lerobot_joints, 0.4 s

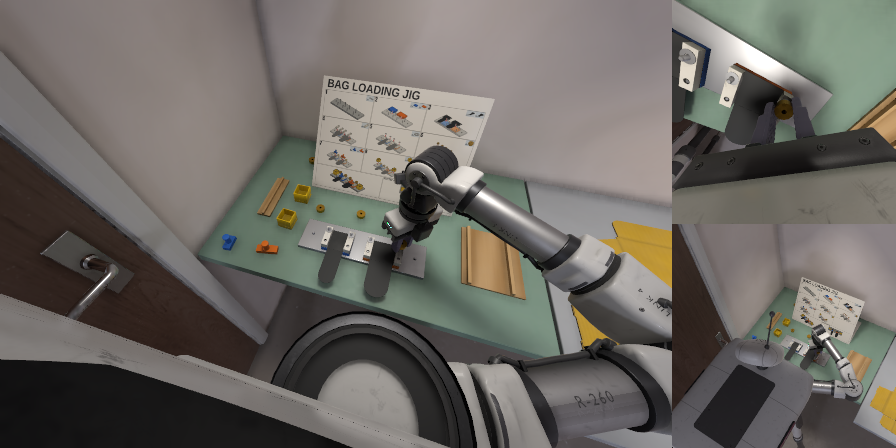R joints 74 90 -85 134 -86 94 -162, 580 -45 877, -1 0 -100, 66 -75 0, 23. Torso joints 594. Base. Camera 241 20 1376, 57 16 -81, 27 -96 0
{"j1.pos": 74.4, "j2.pos": 90.1, "j3.pos": -85.2, "j4.pos": 134.1, "j5.pos": -86.2, "j6.pos": 93.6, "j7.pos": -161.6, "grip.pos": 21, "t1.pos": 593.5, "forward.pos": 0.0, "left.pos": 0.0, "turn_left.pos": 0.0}

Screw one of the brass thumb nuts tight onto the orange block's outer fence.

{"j1.pos": 74.4, "j2.pos": 92.1, "j3.pos": -85.5, "j4.pos": 134.1, "j5.pos": -85.2, "j6.pos": 92.1, "j7.pos": -112.5, "grip.pos": 0, "t1.pos": 589.2, "forward.pos": 0.1, "left.pos": 0.1, "turn_left.pos": 0.0}
